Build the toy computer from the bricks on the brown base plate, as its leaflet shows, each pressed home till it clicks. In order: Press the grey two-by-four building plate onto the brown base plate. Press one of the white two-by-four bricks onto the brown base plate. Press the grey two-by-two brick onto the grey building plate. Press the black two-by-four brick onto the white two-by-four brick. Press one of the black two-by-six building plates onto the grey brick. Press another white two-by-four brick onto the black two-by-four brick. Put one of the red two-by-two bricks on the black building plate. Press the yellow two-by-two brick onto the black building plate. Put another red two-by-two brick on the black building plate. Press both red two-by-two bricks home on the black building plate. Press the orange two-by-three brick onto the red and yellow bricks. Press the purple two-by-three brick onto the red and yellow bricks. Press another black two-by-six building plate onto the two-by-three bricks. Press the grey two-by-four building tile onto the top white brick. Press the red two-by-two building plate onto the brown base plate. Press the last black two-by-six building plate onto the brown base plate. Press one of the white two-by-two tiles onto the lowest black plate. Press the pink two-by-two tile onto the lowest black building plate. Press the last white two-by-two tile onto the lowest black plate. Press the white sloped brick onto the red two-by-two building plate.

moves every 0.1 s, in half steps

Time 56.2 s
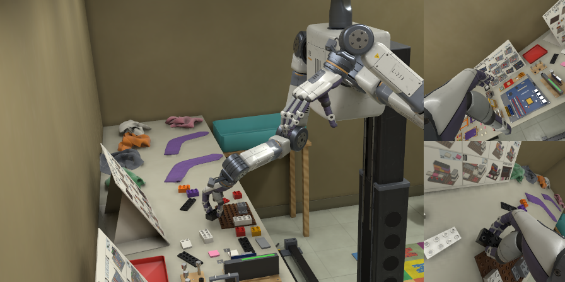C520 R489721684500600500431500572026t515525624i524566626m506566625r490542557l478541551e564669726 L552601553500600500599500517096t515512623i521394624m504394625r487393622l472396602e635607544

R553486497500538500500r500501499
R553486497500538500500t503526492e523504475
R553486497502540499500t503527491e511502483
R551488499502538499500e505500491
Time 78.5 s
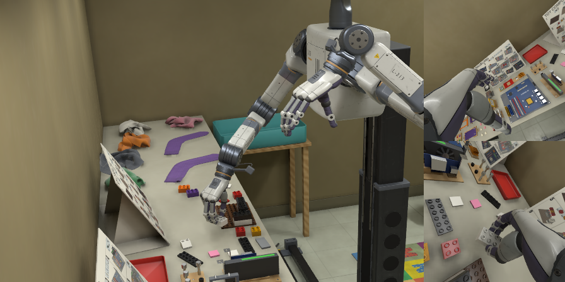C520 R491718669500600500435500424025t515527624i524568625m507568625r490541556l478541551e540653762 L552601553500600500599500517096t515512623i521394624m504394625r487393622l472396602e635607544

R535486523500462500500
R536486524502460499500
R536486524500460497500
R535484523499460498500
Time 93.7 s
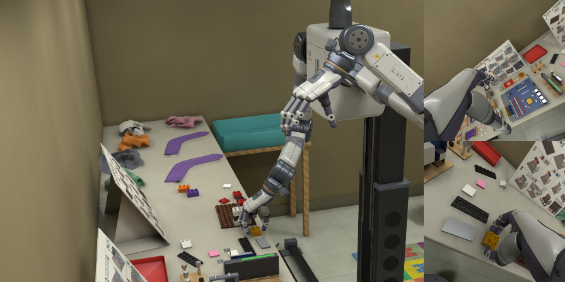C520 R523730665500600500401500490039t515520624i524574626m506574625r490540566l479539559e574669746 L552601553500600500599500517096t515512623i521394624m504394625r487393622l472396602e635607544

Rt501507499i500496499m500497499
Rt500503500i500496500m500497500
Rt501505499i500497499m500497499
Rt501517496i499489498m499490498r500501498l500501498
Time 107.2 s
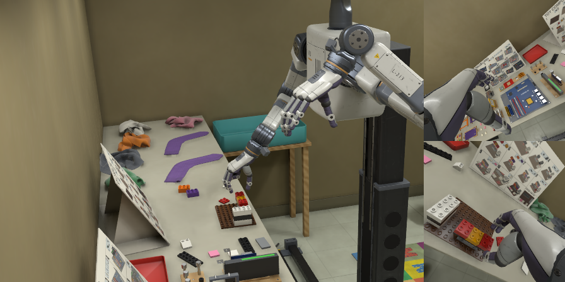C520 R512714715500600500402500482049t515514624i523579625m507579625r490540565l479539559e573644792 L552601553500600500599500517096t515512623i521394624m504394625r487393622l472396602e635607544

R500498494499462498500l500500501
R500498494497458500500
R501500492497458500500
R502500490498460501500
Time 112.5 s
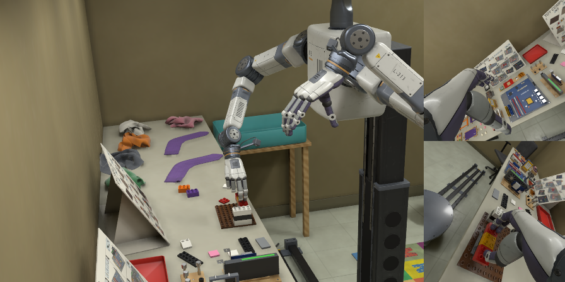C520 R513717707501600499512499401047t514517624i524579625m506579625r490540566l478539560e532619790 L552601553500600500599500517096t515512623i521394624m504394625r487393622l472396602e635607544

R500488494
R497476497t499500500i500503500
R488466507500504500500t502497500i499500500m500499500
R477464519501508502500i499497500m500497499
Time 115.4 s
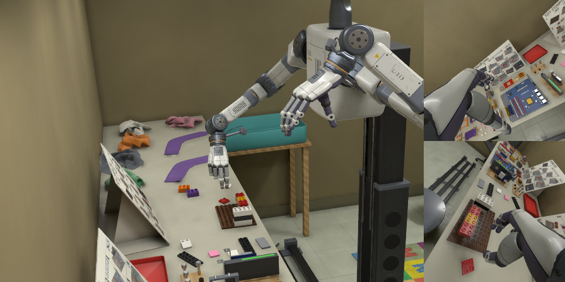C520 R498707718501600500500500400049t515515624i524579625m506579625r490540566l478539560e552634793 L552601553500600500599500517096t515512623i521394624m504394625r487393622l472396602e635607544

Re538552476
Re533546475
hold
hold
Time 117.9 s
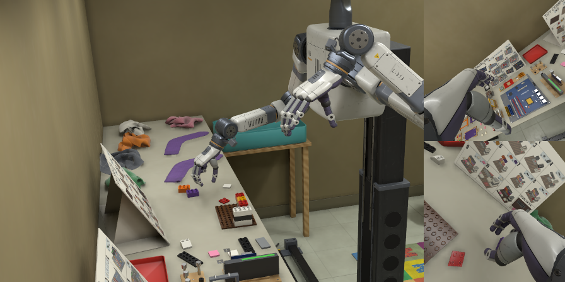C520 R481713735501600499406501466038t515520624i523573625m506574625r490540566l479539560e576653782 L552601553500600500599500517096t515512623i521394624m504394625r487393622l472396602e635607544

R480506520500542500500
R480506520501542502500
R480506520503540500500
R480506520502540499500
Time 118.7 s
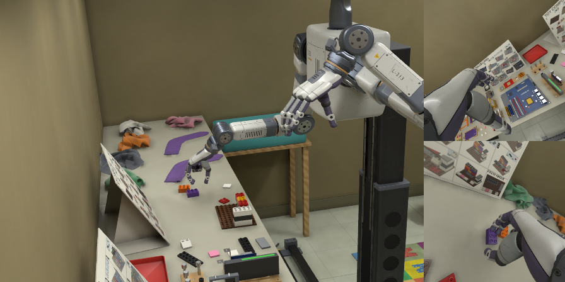C520 R473716743500600499402500522038t515520624i523573625m506574625r490540566l479539560e577665762 L552601553500600500599500517096t515512623i521394624m504394625r487393622l472396602e635607544

R480506520502542499500
R480506520500542500500
R480506520500542500500
R480506520500542500500
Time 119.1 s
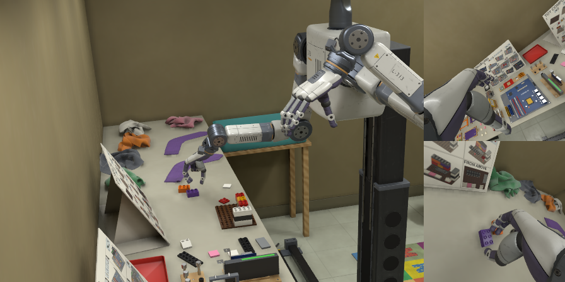C520 R469717747500600498413501549038t515520624i523573625m506574625r490540566l479539560e573668752 L552601553500600500599500517096t515512623i521394624m504394625r487393622l472396602e635607544

R480506520503542500500
R480508520503542500500e464500478
R480508520502542499500e460494489
R480506522500542500500e455492493
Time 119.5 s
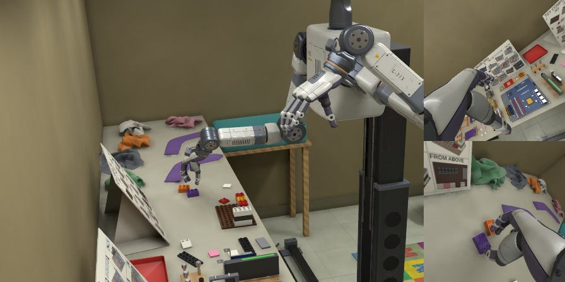C520 R465718751500600499430501571038t515520624i523573625m506574625r490540566l479539560e567668746 L552601553500600500599500517096t515512623i521394624m504394625r487393622l472396602e635607544

R480506520500542500500e455490493
R480506520500542500500e453490490
R480506520502540499500e452490483
R480506520502542499500e448486488
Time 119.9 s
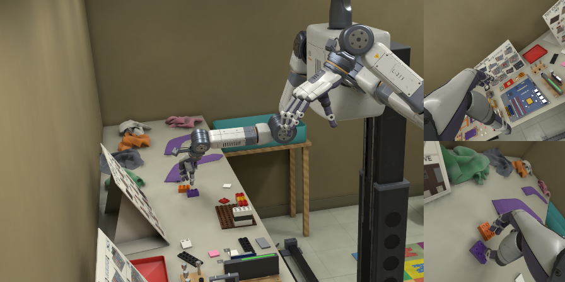C520 R461720755500600499453501588038t515520624i523573625m506574625r490540566l479539560e558666744 L552601553500600500599500517096t515512623i521394624m504394625r487393622l472396602e635607544

R481508518500542500500e447482493
R481508521500542500500e446480488
R480508520500540500500e446478488
R479508518500540500500e442474494
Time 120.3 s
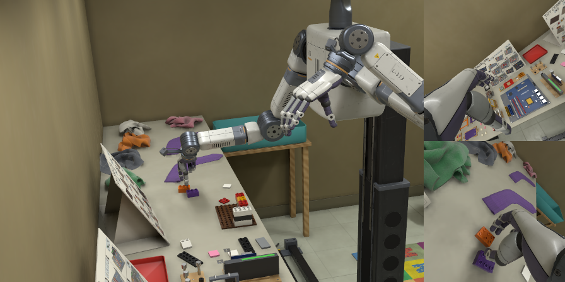C520 R457721759500600499479501598038t515520624i523573625m506574625r490540566l479539560e547663742 L552601553500600500599500517096t515512623i521394624m504394625r487393622l472396602e635607544

R480508520502538499500e442472494
R483510520502532499500e447472490
R483512517500522500500
R491508511500512500500
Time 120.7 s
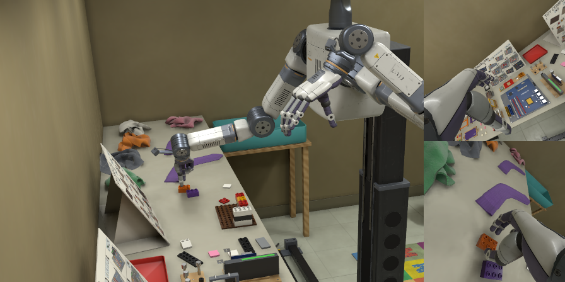C520 R454723762500600500499500600038t515520624i523573625m506574625r490540566l479539560e537657740 L552601553500600500599500517096t515512623i521394624m504394625r487393622l472396602e635607544

R495504504
hold
hold
hold
R502510499
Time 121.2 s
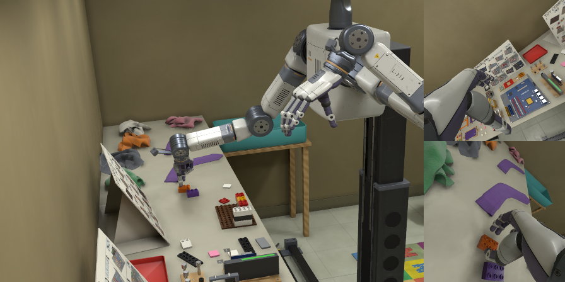C520 R454724762500600500500500600038t515520624i523573625m506574625r490540566l479539560e535657740 L552601553500600500599500517096t515512623i521394624m504394625r487393622l472396602e635607544

R502520499
R502526499
R500524500
R500520500
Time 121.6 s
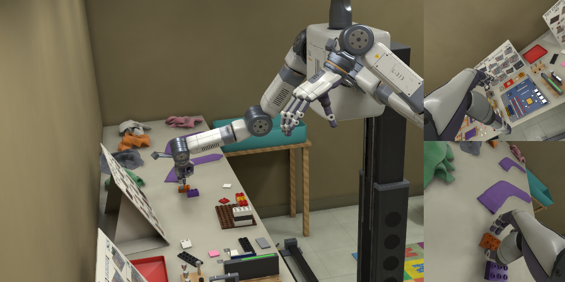C520 R454728762500600500500500600038t515520624i523573625m506574625r490540566l479539560e534656739 L552601553500600500599500517096t515512623i521394624m504394625r487393622l472396602e635607544

R500516500
R502510499
hold
R500500500
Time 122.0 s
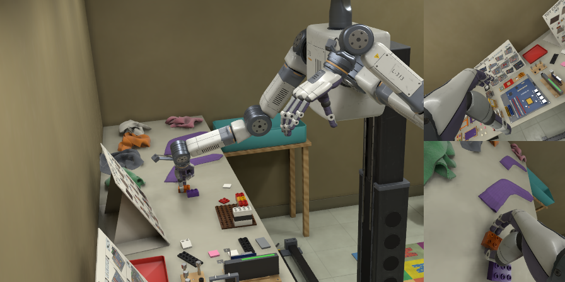C520 R454730762500600500500500600038t515520624i523573625m506574625r490540566l479539560e534656739 L552601553500600500599500517096t515512623i521394624m504394625r487393622l472396602e635607544

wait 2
Rt500511500i500489500m500489500
Rt501507499i500497500m500497499r500500499l500500499
Rt500503500i500498500m500497500r499500500
Rt501506499i500497499m500496499r500500499
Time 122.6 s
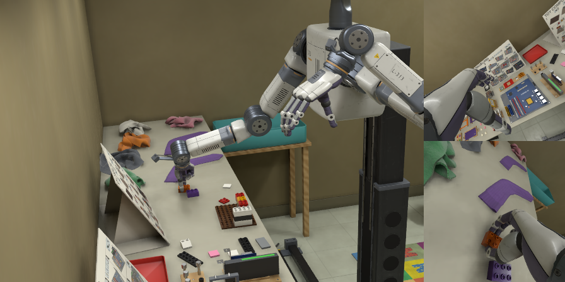C520 R454730762500600500500500600030t515525624i524570625m506570625r490540566l478539559e534656739 L552601553500600500599500517096t515512623i521394624m504394625r487393622l472396602e635607544

Rt502518495i499488497m500489497r500500498l501501498
Rt503530489i498483495m499484494r500500497l501500497
R500494500500496500500t503532488i498484495m499485494r500500497l501500497
R502480499500492500500i498484495m499484494r500500497l501500498
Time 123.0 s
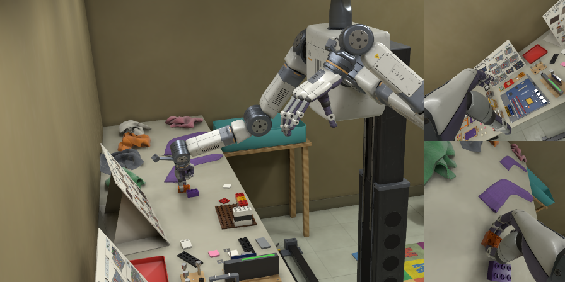C520 R454730762500600500499500600026t515527624i524567625m506567625r490540563l479539557e534656739 L552601553500600500599500517096t515512623i521394624m504394625r487393622l472396602e635607544

R508466494500482500500r500500497l501501498
R518454485500472500500r500500497l500500498
R531454474500462500500l500500498
R541460465500460500500r500501497l500500498
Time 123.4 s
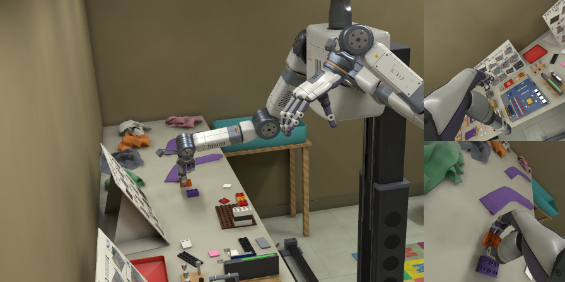C520 R457722759500600500482500598025t515527624i524567625m506567625r490540560l479540554e544661743 L552601553500600500599500517096t515512623i521394624m504394625r487393622l472396602e635607544

R548472457500460500500
R551482455500460500500
R551488455500458500500r500501498l500501499
R552492453500458500500
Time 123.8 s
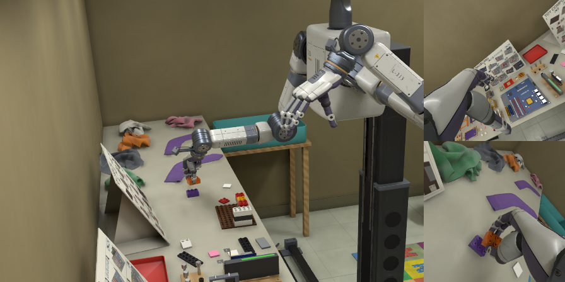C520 R467717751500600500456500590025t515527624i524567625m506567625r490541557l479540552e560666748 L552601553500600500599500517096t515512623i521394624m504394625r487393622l472396602e635607544

R554492455499460498500e565506534
R552492453499460498500r499502499l500501499e559502536
R551492455500460500500e556498536
R551492455500460500500
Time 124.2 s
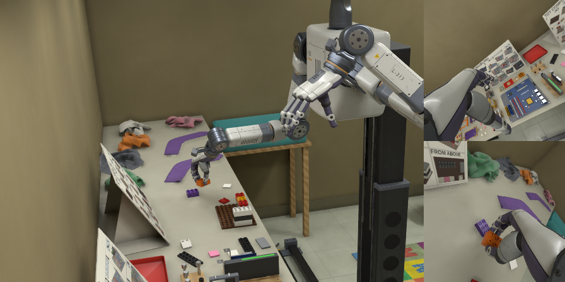C520 R477716742500600500433500574025t515527624i524567625m506567625r490543556l478542551e572667754 L552601553500600500599500517096t515512623i521394624m504394625r487393622l472396602e635607544

R551492455497460500500
R552492456499460498500
R554492455500460500500
R552492456500460500500
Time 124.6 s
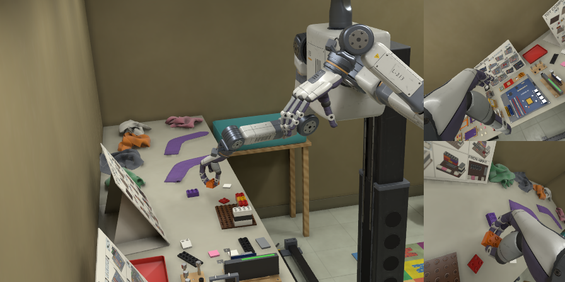C520 R487714733500600500415500553025t515527624i524567625m506567625r490543556l478542551e581666761 L552601553500600500599500517096t515512623i521394624m504394625r487393622l472396602e635607544

R552492453499460498500
R551492455499460498500
R552492453498458501500e525478542
R552492453498458501500e520476543
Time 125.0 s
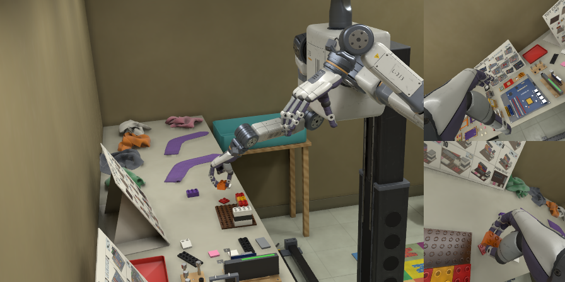C520 R497712724500600500404500528025t515527624i524567625m506567625r490543556l478542551e588662768 L552601553500600500599500517096t515512623i521394624m504394625r487393622l472396602e635607544

R552490456500460500500
R551490455499460498500
R551494455499460498500
R549498456499464498500
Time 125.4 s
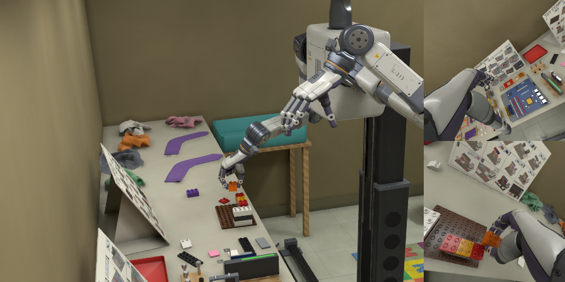C520 R507711715500600500400500501025t515527624i524567625m506567625r490543556l478542551e591658775 L552601553500600500599500517096t515512623i521394624m504394625r487393622l472396602e635607544

R541506465500472500500
R524514479500482500500t502531488m500484493
R508516494500492500500
hold
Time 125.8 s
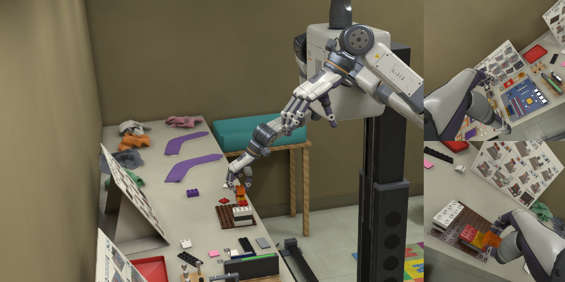C520 R513713711500600500401500487025t515527624i524567625m506567625r490543556l478542551e592657777 L552601553500600500599500517096t515512623i521394624m504394625r487393622l472396602e635607544

hold
R500500500
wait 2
R502506499
R500510497
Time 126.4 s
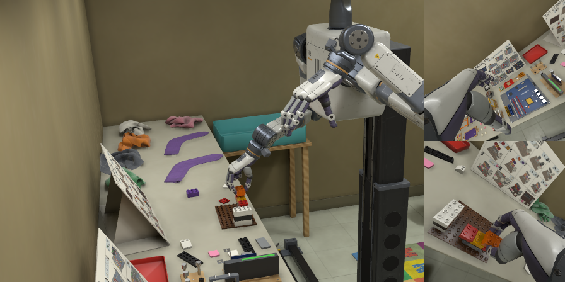C520 R513713711500600500401500487025t514527624i524567625m506567625r490543556l478542551e592657777 L552601553500600500599500517096t515512623i521394624m504394625r487393622l472396602e635607544

R500512497500502500500
R500510500
hold
hold
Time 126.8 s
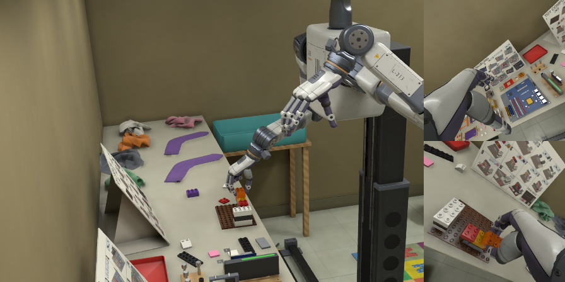C520 R513715710500600500401500488025t514527624i524567625m506567625r490543556l478542551e593657776 L552601553500600500599500517096t515512623i521394624m504394625r487393622l472396602e635607544

R501504502
R501508502
R501514502
R503518503
R504520502
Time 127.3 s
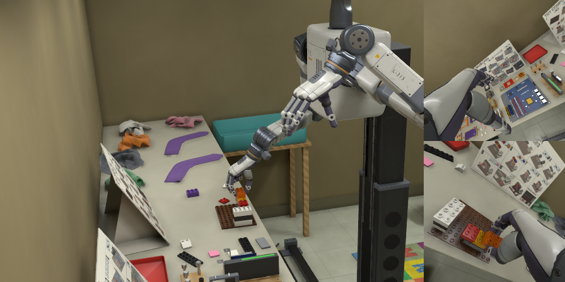C520 R513715710500600500401500488025t514527624i524567625m506567625r490543556l478542551e593657775 L552601553500600500599500517096t515512623i521394624m504394625r487393622l472396602e635607544

R503522503
R504522505
R504524505t504531488m499485494
hold
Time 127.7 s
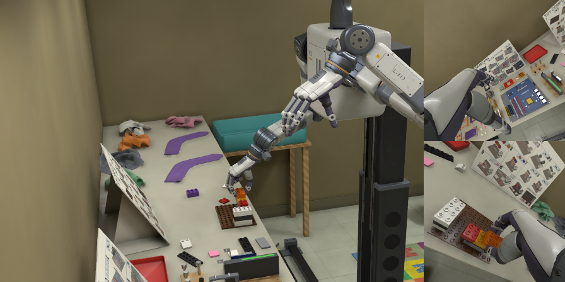C520 R513716710499600500401499488025t514527624i524567625m506567624r490543556l478542551e593657775 L552601553500600500599500517096t515512623i521394624m504394625r487393622l472396602e635607544

R505524503
R505524503500500497500
hold
R505526503
hold
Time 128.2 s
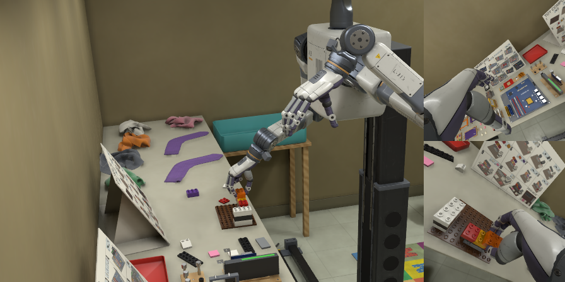C520 R513716710499600499401499488025t514527623i524567625m506567624r490543556l478542551e593657775 L552601553500600500599500517096t515512623i521394624m504394625r487393622l472396602e635607544

hold
hold
R501514502t502516496i499492498m500492498
R500504500t500501500i500499500m500499500
R500502500t500498500i500502500m500502500
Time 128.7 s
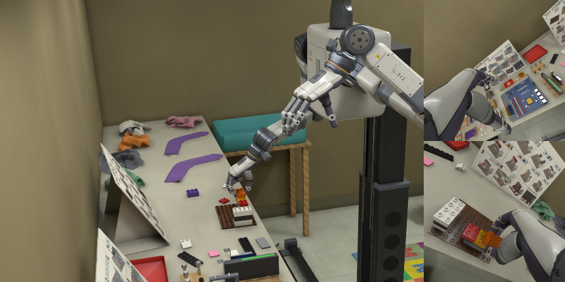C520 R513716710500600500401500488027t514526624i524567625m506568625r490543556l478542551e593657775 L552601553500600500599500517096t515512623i521394624m504394625r487393622l472396602e635607544

R500500500t500496500i500504500m500504500
R502492499t500495500i500506500m500506500r500499502l500499501
R498478501500502500500t501494500i500506500m500506500r501497503l500500503
R489462509500514500500t501497500i500503500m500503500r500499505l500499503
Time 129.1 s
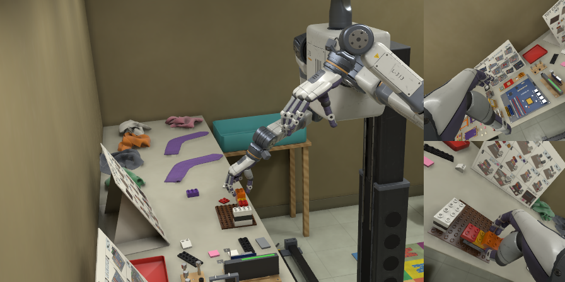C520 R513714710500600500401500488038t514520624i524573625m506574625r490542557l478541552e593657775 L552601553500600500599500517096t515512623i521394624m504394625r487393622l472396602e635607544

R479456518500528500500r500499503l501498506
R466466528500538500500t500500501m501500501r500501505
R458484538500542500500r500499505l500500503
R452500543500544500500l501500502
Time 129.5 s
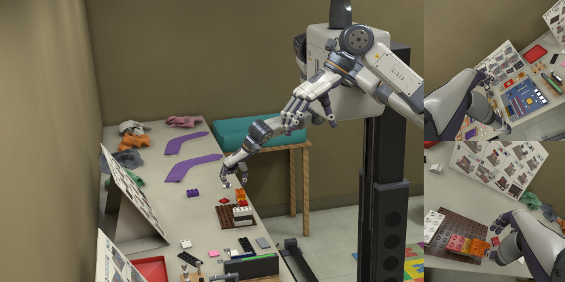C520 R507708715500600499401500510041t515519624i524574625m506575625r490541563l478539558e593660770 L552601553500600500599500517096t515512623i521394624m504394625r487393622l472396602e635607544

R452510543500542500500r500500502e482522463
R452516543502542499500r500500501e478520464
R452518543503542500500l500500501
R451518541501542502500
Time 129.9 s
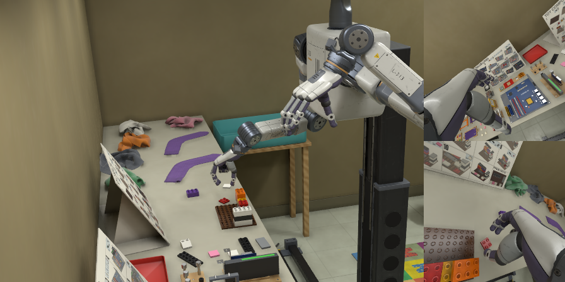C520 R498710724501600500408501538041t515519625i524574625m507575625r490540566l479539559e589664763 L552601553500600500599500517096t515512623i521394624m504394625r487393622l472396602e635607544

R454518541501542502500
R452518543500542500500
R454518541500542500500
R451518544500542500500
